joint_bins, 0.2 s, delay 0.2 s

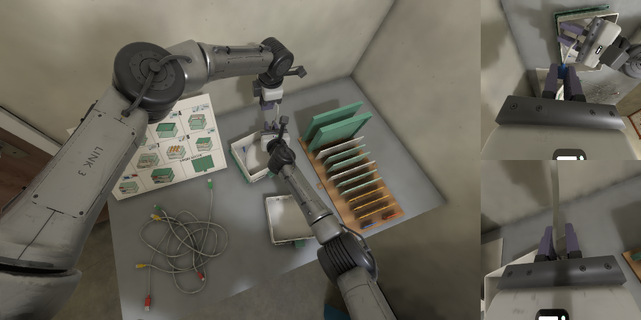R joints 38 1 -55 53 -34 -18 -110, 680 43 101, 87 39 -32, 41 -91 -1, 18. L joints 91 4 -123 48 115 -67 -23, 672 70 235, 0 0 -100, -88 -48 0, 14. Torso joints 576. Base. Head 17 66. Camera 217 17 802, 39 12 -91, 29 -96 0

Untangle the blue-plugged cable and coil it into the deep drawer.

125 136 123 144 136 118 124 176 128 128 128 128 128 128 128 0 128 128 128 128 128 128
